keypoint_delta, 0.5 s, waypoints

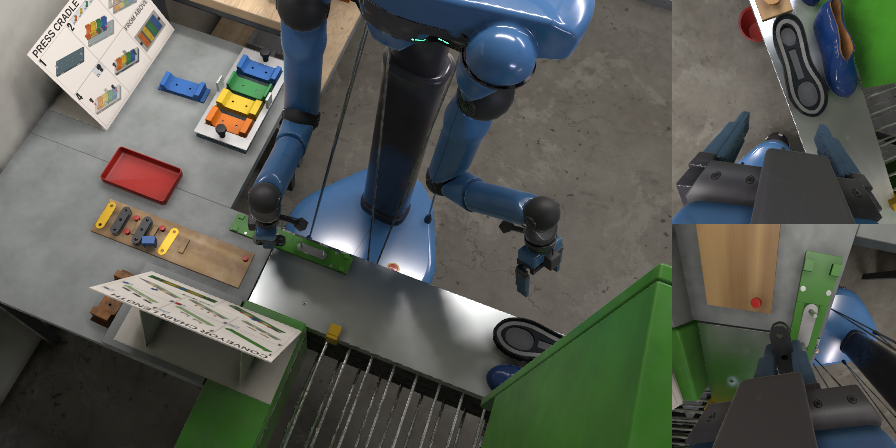R -120 1515 681, -1 100 -1, 4 1 100, 24. L 531 1395 538, 23 93 -29, -79 1 -61, 94. Base. Camera 1589, 3 90 43, 100 -4 0

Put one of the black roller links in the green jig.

R549508515497500528507499478 L500500500 B500500500
